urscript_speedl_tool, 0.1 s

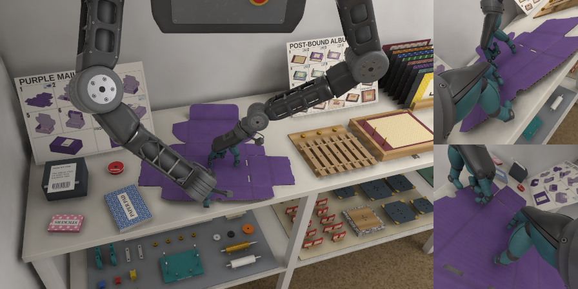R 45 891 909, -1 100 0, -100 -1 -6, 50, tips 15 1 124, 13 89 125, 6 44 71, -10 41 63. L -1 897 770, 2 100 9, -8 10 -99, 27, tips 16 -18 107, 16 -77 107, 6 -44 74, -10 -41 66. Base. Camera 908, 2 66 75, 100 -3 0

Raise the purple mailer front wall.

speedl(in_tool([0.000, 0.000, 0.000, 0.00, 0.00, 0.00]), a=5) # right
rq_move(129) # right
set_thumb([0.000, 0.000, 0.000]) # right
set_index([0.000, 0.000, 0.000]) # right
set_middle([0.000, 0.000, 0.000]) # right
set_ring([0.000, 0.000, 0.000]) # right
speedl(in_tool([-0.004, -0.032, -0.062, 0.00, 0.00, 0.00]), a=5) # left
rq_move(223) # left
set_thumb([0.000, 0.000, 0.000]) # left
set_index([0.000, 0.000, 0.000]) # left
set_middle([0.000, 0.000, 0.000]) # left
set_ring([0.000, 0.000, 0.000]) # left
set_base([0.000, 0.000, 0.00])
